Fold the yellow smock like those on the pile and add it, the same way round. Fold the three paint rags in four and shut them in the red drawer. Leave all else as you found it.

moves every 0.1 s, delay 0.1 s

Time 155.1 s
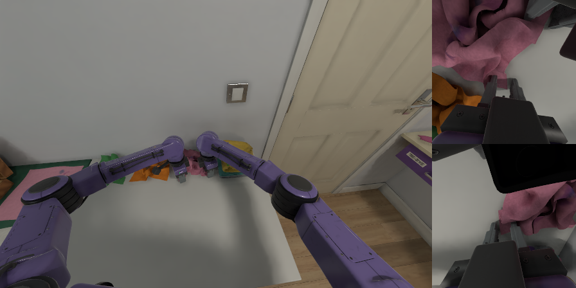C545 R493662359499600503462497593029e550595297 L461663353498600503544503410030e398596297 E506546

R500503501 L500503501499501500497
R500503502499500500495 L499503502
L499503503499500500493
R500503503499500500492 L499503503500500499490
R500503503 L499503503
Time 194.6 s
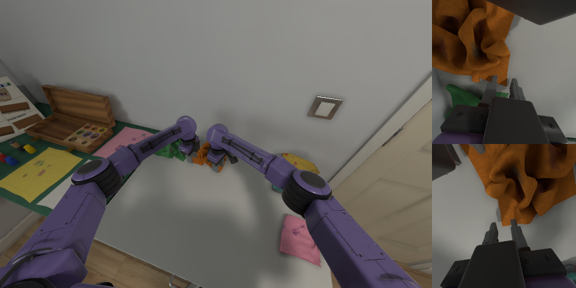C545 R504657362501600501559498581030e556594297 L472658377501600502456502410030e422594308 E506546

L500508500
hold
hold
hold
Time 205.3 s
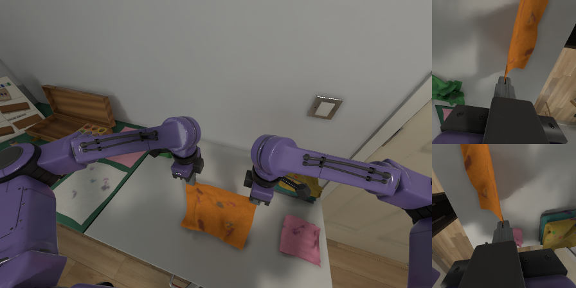C545 R531619305500600500532500595002e611576281 L481619322500600500468500405002e399571302 E506546

R509520526e499515499 L509520526e514516509
R509520526e498517499 L509519526e514514509
R509519525e498516500 L508519526e515513506
R508518525e497516500 L508518525e514513507
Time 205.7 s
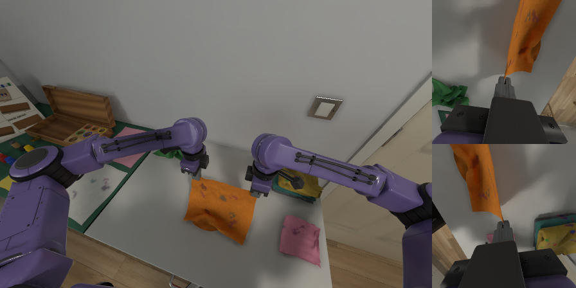C545 R535627314500600500532500595002e611582280 L484627331500600499468500405002e405577305 E506546

R508517524e496513501 L508518525e515513506
R507517524e496512501 L508517524e515511506
R507516522e495511501 L507516523e514510506
R507515521e495510502 L507514521e514510504
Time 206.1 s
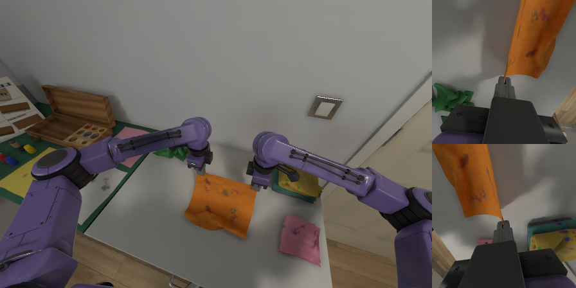C545 R538633323500600500532500595002e610587281 L487633340500600500468500405002e410581307 E506546

R506514520e495508502 L506513520
R506512519e495507502 L506512519
R505511517e495508502 L505511518
R505509515 L505509516
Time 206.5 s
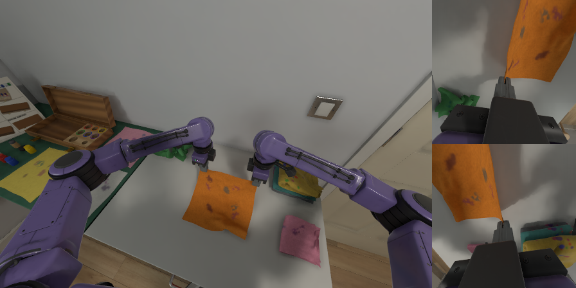C545 R540639331500600500532500595002e608591282 L490639348500600500468500405002e415585309 E506546

R503506510 L503506510
hold
hold
hold
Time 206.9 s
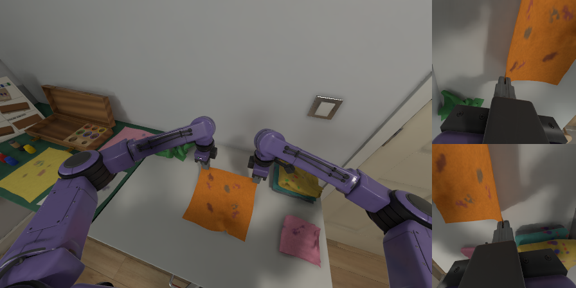C546 R542641335500600500532500595002e606592282 L491641352500600500468500405002e418586309 E506546

hold
R498497494 L498496495
R496493488 L496493489
R494490483 L494490483
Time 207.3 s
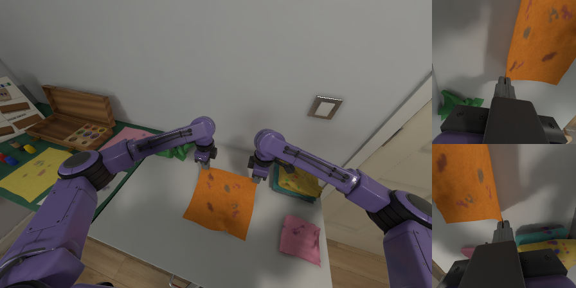C546 R541641335500600500532500595002e607592282 L491641352500600500468500405002e418586309 E506546

R493489481 L493490480
R492490479e503497498 L492490479
R492493478 L492492479
R491495477499500500500 L491494478499500501500e486498494
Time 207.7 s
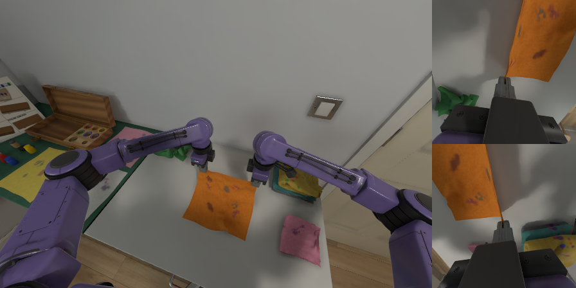C545 R539637328500600501532499595002e609590281 L488637345501600501468501405002e413583308 E506546

R491496476 L491496477
R491497475 L491498475500501500500
R491500474500500500500 L491501475
R490504474501500499500 L491505474501500500500
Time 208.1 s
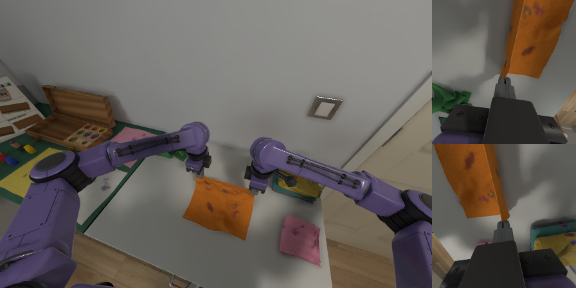C545 R536636319500600500532500595002e610589280 L485636337500600501468501405002e407582305 E506546

R490509473502500499500e501506498 L491508474502500500500
R490513474502500499500e500509498 L492513473502500499500
R491516474502500500500e499511497 L492516474502500499500
R492517476502500499500e499510498 L492518476502500499500
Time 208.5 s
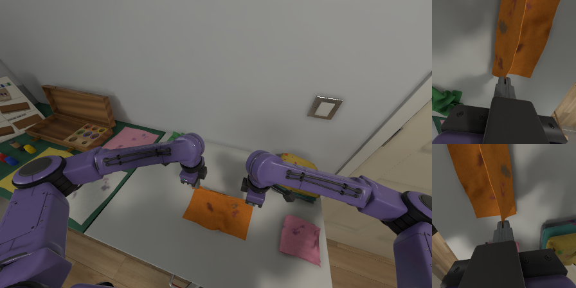C545 R532638311501600502533498595002e610590280 L482638329501600503467503406002e401583302 E506546

R493518478502500499500 L493518479
R493518480502500499500 L494518481501500500500e489513490
R493519482 L494518483501500500500e492512491
R494519484501500500500 L495519484
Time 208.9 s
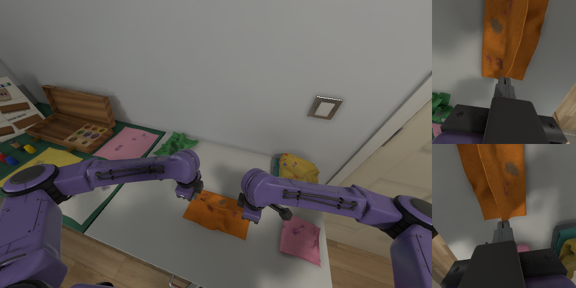C545 R529645302502600505533494594002e609593279 L479645319502600505467506406002e396586298 E506546

R495519485501500500500 L495520486502500499500
R496519487502500500500 L496520487
R496519488e497514496 L496519489
R496518490501500500500e497514496 L497518490501500500500
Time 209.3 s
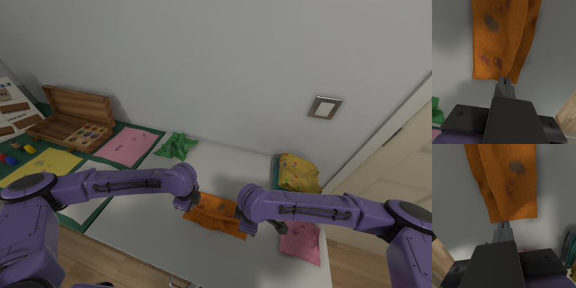C545 R527652296503600507533493594002e608597278 L477652314503600507467508406002e393590295 E506546

R497516492 L497516492
R498510495501500500500 L499510495
L499504498
hold
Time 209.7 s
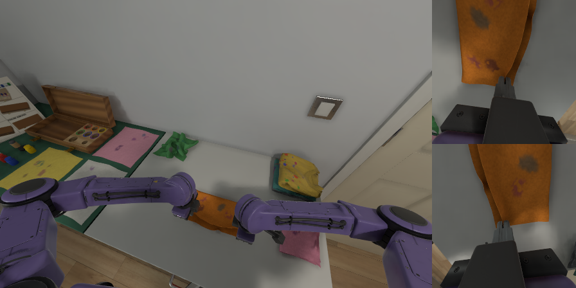C545 R526658293503600508533492594002e607602277 L476658311503600508467508406002e392593293 E506546

hold
hold
R500500499500500500513 L500500499500500500513
R500500498500500500522 L500500498500500500522
R499500496 L499499496
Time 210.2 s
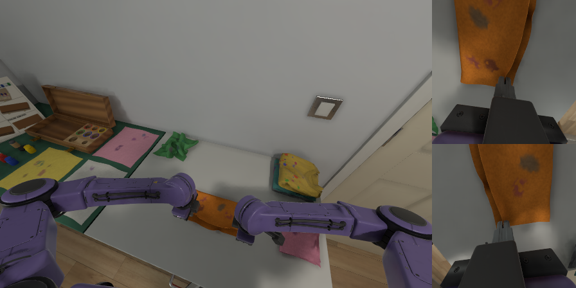C545 R526658293503600508533491594005e607602277 L476658311503600508467508406005e392593293 E506546

R498499494 L498499494
R497499492 L497499492
R496499491 L496499491
R497499492 L497499492
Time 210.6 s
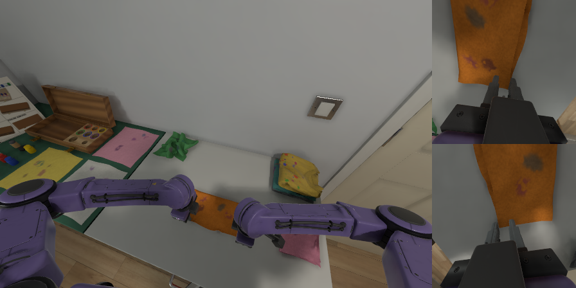C545 R525658291503600508533491594024e607602277 L475658309503600508467508406024e391592292 E506546

R497497494 L497498494
R497486498e495493506 L497494496
R495474502e495487510 L495488499
R493472506500502500500e493485512 L494483502
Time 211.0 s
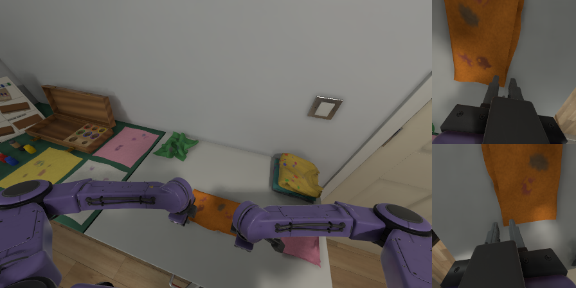C545 R524657288503600508533491594024e606601279 L474657306503600508467508406024e390592291 E506546

R492478507500504500500e491487512 L492481503e492493494
R492489508500509500500e490491511 L492482503
R491495509499513500500e490495510 L490484503500500500500
R490499510499516500500 L489487504500499500500
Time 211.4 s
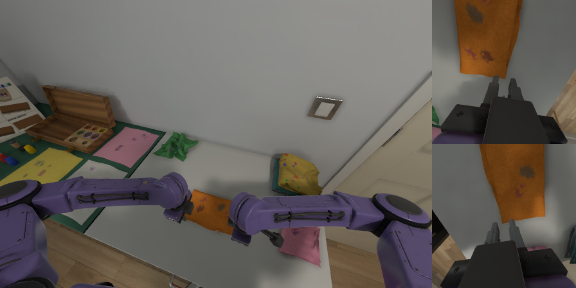C545 R521648291503600508538491592024e604596283 L471651307503600508467509406024e387589289 E506546

R488500510500517501503 L488489505500498500500
R487500510500518501500 L487491506499497500500
R486500511500519501500 L485491507499496500500
R485500512500520501500e483497510 L484491509498495500500
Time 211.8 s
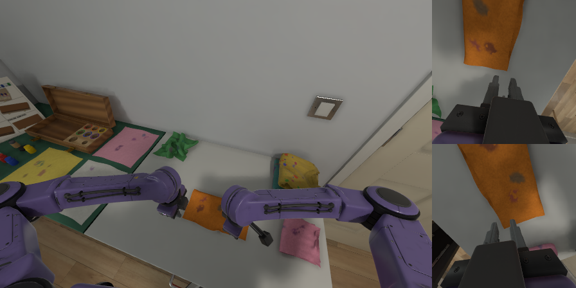C545 R517648295504600507557492582027e599594287 L467647309503600508469509405024e384586286 E506546

R484500512500520501500e482497510 L483492510499495501503
R483500512500521501500e482499509 L483492511499495501500
R482500513500521501500 L482492512499495501500
R481500514500521501500 L481493514498495500500
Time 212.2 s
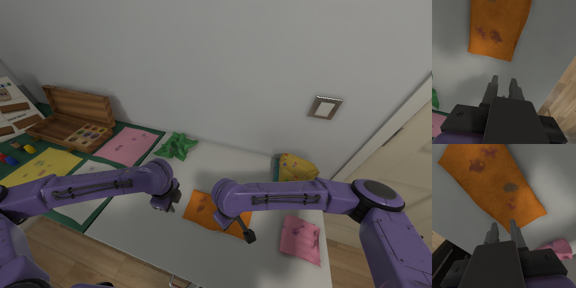C545 R512648299505600505576493565027e593593291 L461643312502600507475507403027e380583282 E506546

R480500514500521501503 L480494515498495500500
R479500514500521501500e480497508 L479494516499495500500
R479500514500521501500e479499507 L478494518499495501500
R479500514500521501500 L478494518499496501500
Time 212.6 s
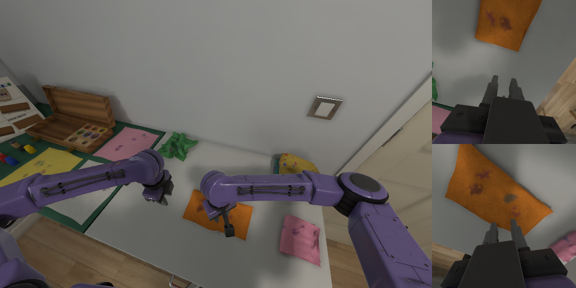C545 R504648304505600504591494542030e585591294 L454641318502600505481505402027e378581279 E506546

R478500514500521501500 L478495519499496500500
R478500514500520501500 L478496519499495500500
R477501514500520501500e477497505 L478497520499495500503
R478500514500519501500e477499504 L478497520499496501500
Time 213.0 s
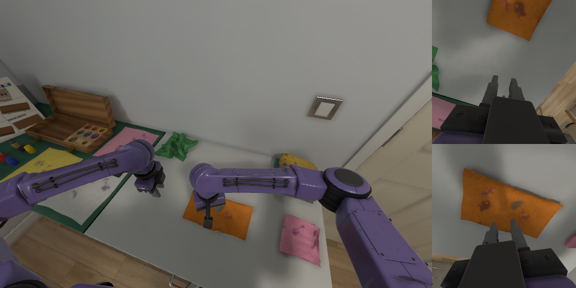C545 R496649310506600502599494516030e576589297 L446639325501600503487503401027e376580276 E506546

R478500513500518501503e477499503 L478497520499496500500
R478500513500517501500e478499502 L479498520499496500500
R478501512500516501500 L479498519499496500500
R479501511500515501500 L480499518499497501500
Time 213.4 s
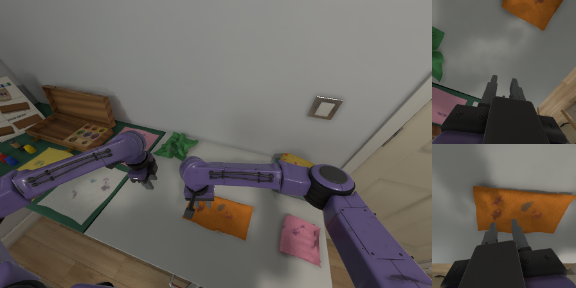C545 R488649315505600500600495492033e567588298 L438638332501600502492502400030e375579275 E506546

R481501511500514501500 L481499518499497501500
R482500511501513501500 L483500517499497501500
R484500509501512501500e484501499 L485500515500497500500
R489500506501508501500 L490499510
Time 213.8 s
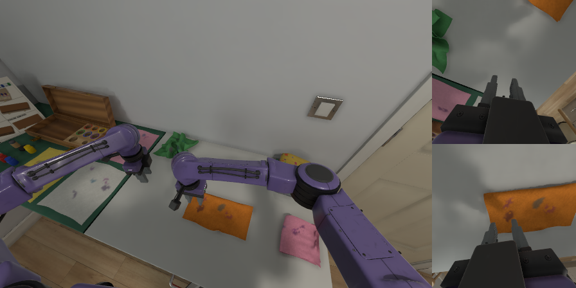C545 R481649319504600499596495474033e559587299 L431638339500600500496500400030e376579276 E506546

hold
hold
hold
hold
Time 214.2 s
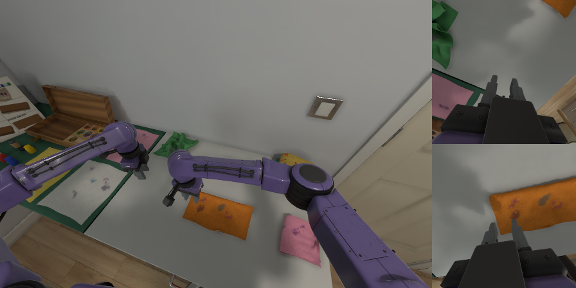C545 R478649320504600499594496467033e557588299 L428638342500600500498500400030e376579276 E506546

R497508501
R493517502500499500500
R492525502
R493528501e490517495
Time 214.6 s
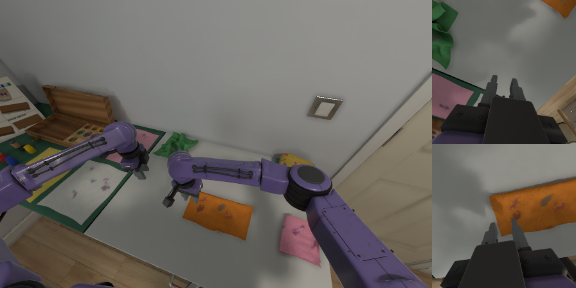C545 R477652321504600499594496467033e555589298 L428638342500600500498500400030e376579276 E506546

R497527501e493517495
R498524500e496515495
R500515500
R500507500
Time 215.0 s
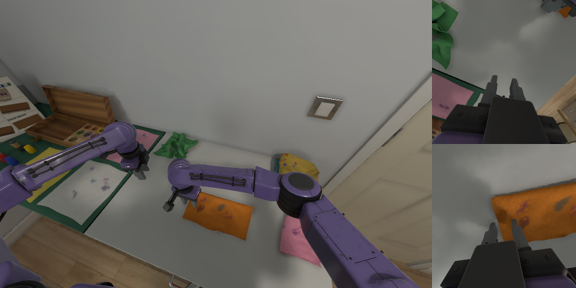C545 R475662321504600499595496468033e552595297 L428638342500600500498500400030e376579276 E506546

hold
hold
R501504500
R502504499500500500493
R503504499
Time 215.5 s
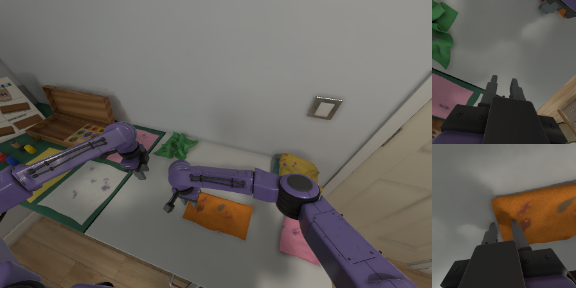C545 R475663322504600499595496468033e552595297 L428638342500600500498500400030e376579276 E506546

R503504499500500500493
R503504499
R503504499500500501492
R504504499
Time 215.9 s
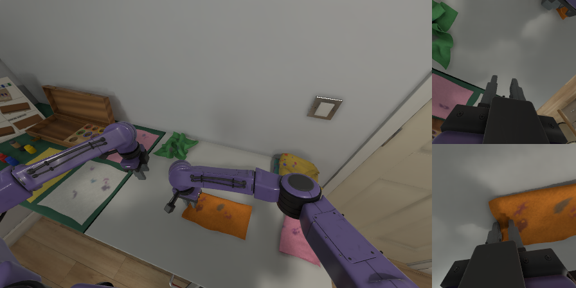C545 R476663321504600499595496468020e553595297 L428638342500600500498500400030e376579276 E506546

R505504499500500500495
R505504499
R505504499499500499495
hold
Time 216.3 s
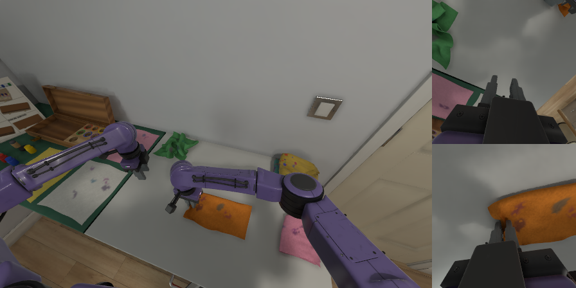C545 R477662321503600499595497468011e554595297 L428638342500600500498500400030e376579276 E506546

R504504499
R503504500500500500500
R503504500
hold
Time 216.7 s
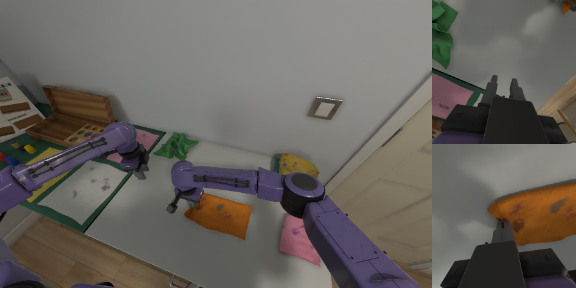C545 R477662321503600499595497468003e555595297 L428638342500600500498500400030e376579276 E506546

hold
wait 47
R504498499500500501500
R506491498501500502500
R508484498501500504500e518495503
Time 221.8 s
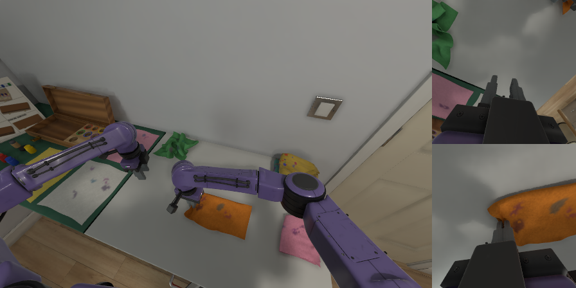C545 R478662321503600499595497468003e556595297 L428638342500600500498500400030e376579276 E506546

R510479497502500504500e521496502
R512478496502500505500
R513477495502500505500
R515478495501500505500
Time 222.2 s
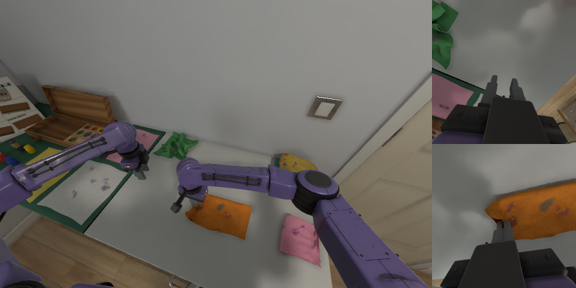C545 R481656319497600501595503468003e563593298 L428638342500600500498500400030e376579276 E506546

R518478494501500505500
R521479493501500506500e532494497
R523480492502500506500e536497494
R525482492502500506500e538499491
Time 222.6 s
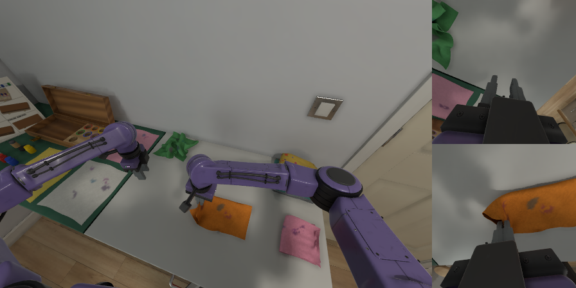C545 R487647317490599504594510468003e575589297 L428638342500600500498500400030e376579276 E506546

R527484491502500506500e538498489 L500500500
R529488491501500506500e539500486
R530491490501500506500e540502483
R530495490501500506500e541505479
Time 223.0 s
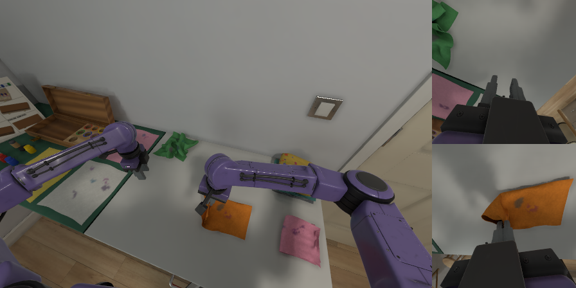C545 R497641314482598507593519469003e589589293 L428638342500600500498500400030e376579276 E506546

R530499489502500506500e540506476
R530503490502500506500e538508473
R529507490502500506500e536509471
R527510491501500506500e534510469
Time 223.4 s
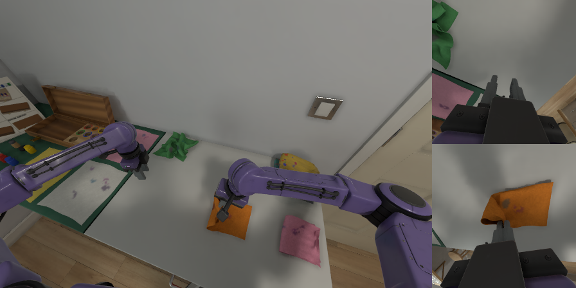C545 R508640310474596509591527469003e604591285 L428638342500600500498500400030e376579276 E506546

R525513491501500506500
R522515492502500506500
R520517493502500506500
R518518494502500505500
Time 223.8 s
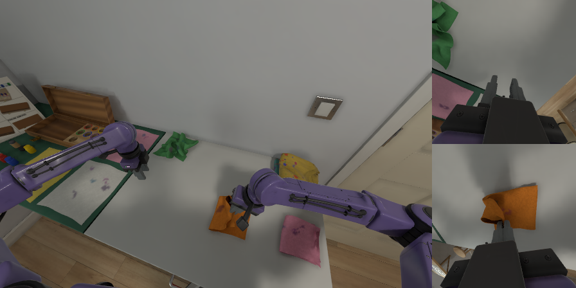C545 R517644307467594511589535470003e615594273 L428638342500600500498500400030e376579276 E506546

R515519495501500505500
R513520495501500505500
R511519497501500505500
R509518497502500504500e509507480
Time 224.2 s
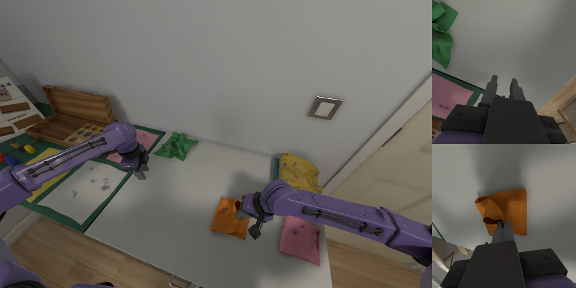C545 R523651305460591513586542471003e621596263 L428638342500600500498500400030e376579276 E506546

R506516498502500504500
R503511498
R502505500
hold
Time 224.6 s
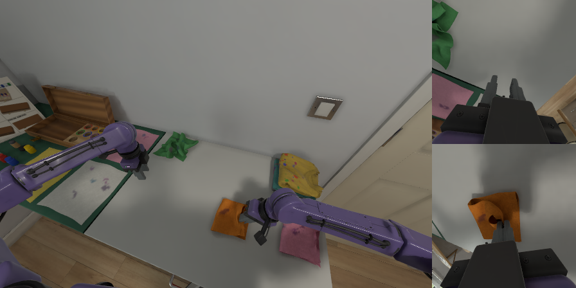C545 R526657304456588515584547472003e624598257 L428638342500600500498500400030e376579276 E506546

R500500500
hold
R500500499
R501500498
R503501497500500500511
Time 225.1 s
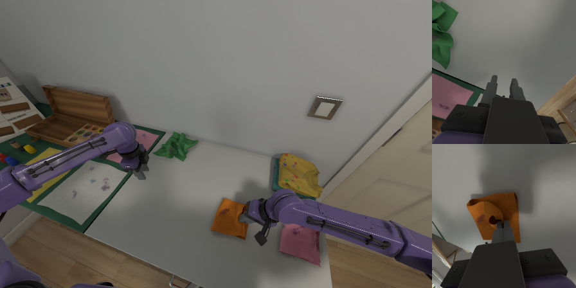C545 R526657304456588515584547472003e624598257 L428638342500600500498500400030e376579276 E506546

R504501496
R505501496500500500510
R507500495
R510500494
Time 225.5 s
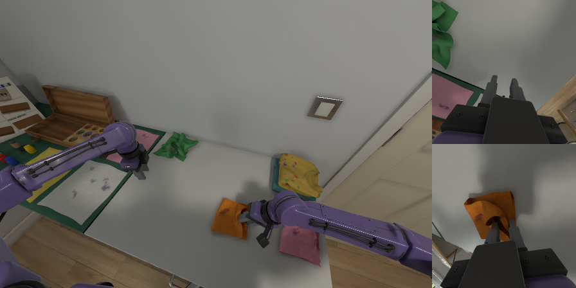C545 R527658302456588515584547472024e625597255 L428638342500600500498500400030e376579276 E506546

R513500492
R514500491
R513500491
R512498492
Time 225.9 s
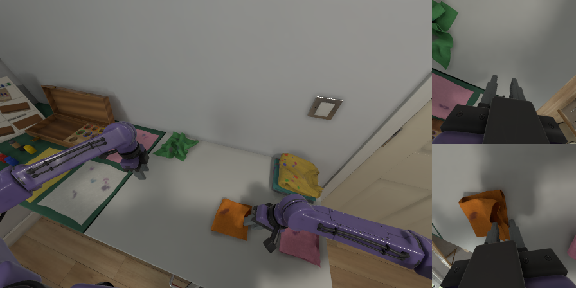C545 R532658299456588515584547472024e628595251 L428638342500600500498500400030e376579276 E506546

R511488494
R510477495500499500500
R510471496500497499500
R510473496500494498500
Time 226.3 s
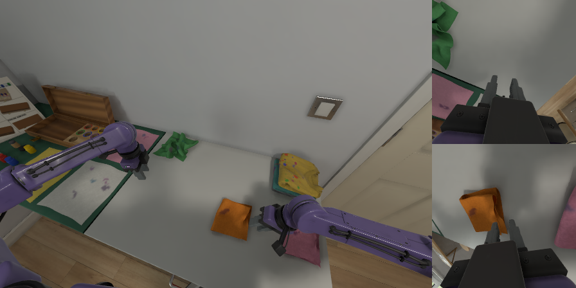C545 R536652297456588515584547472024e630591246 L428638342500600500498500400030e376579276 E506546

R510476496500490496500
R511477496501486494500
R511478497501483493500
R512478497501482493503e500496502
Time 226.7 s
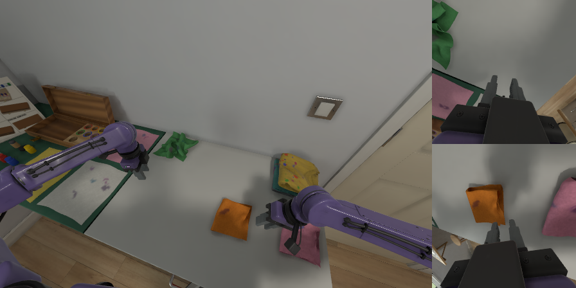C545 R540643296459591510589542484024e632585244 L428638342500600500498500400030e376579276 E506546

R513479498500481492500
R513480498500481492500
R513481500501480492500
R513483501501480492500
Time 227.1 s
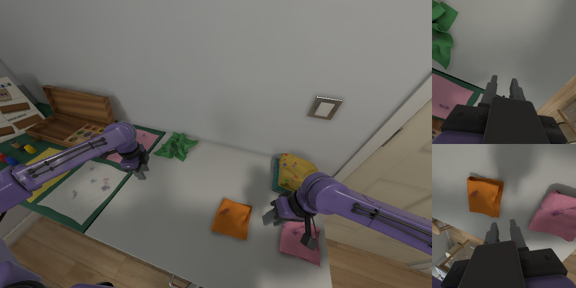C545 R544636295466594502594534507027e632584245 L428638342500600500498500400030e376579276 E506546

R512485502501481492500
R511487502500482492503
R510490503501482493500
R509492504501483493500
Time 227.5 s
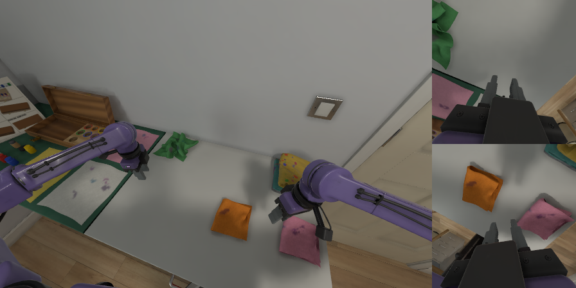C545 R549630295476597496592524530030e631582249 L428638342500600500498500400030e376579276 E506546

R508494505501484494500
R506496505500486494500
R505498505500487494500
R504499504500489495500
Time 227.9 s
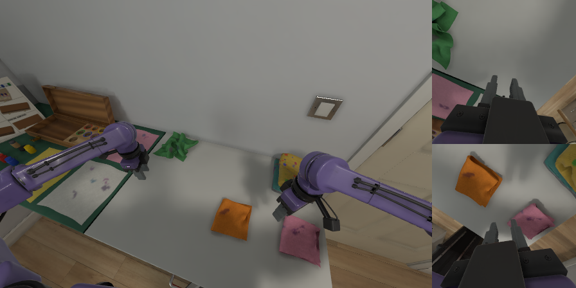C545 R552628297484598493586517548030e630581253 L428638342500600500498500400030e376579276 E506546

R503499503501493497500
hold
hold
R500500500500500500500
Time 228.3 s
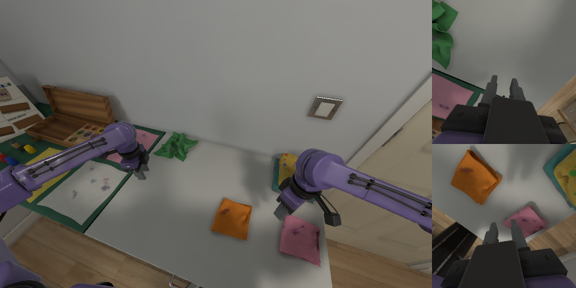C545 R553628298488599492582514555030e629580256 L428638342500600500498500400030e376579276 E506546

hold
B500500501
B500500506
B500500516
B500500529
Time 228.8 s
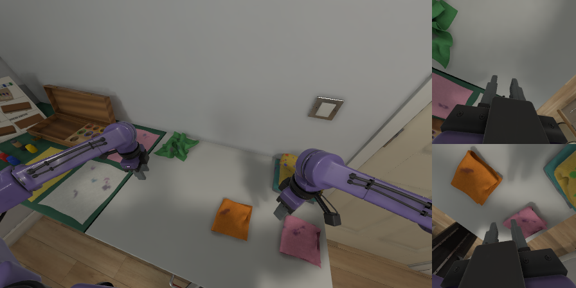C545 R552628298488599492582514555030e629580255 L428638342500600500498500400030e376579276 E506546

B500500541
L498500499 B500500551
R499500500 B500500559
R499500500 L499500499 B500500567
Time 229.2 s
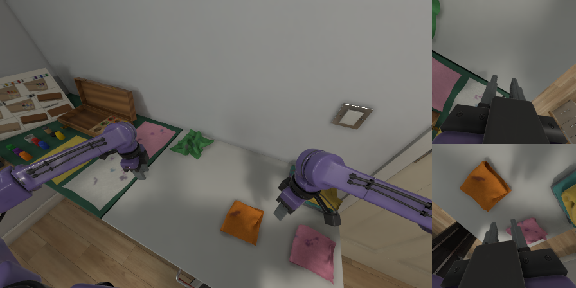C545 R553628298488599492582514555030e629580253 L428638341500600500498500400030e377579278 E506546

B500500573
L499500500500499500500 B500500578
B500500580
B500500581
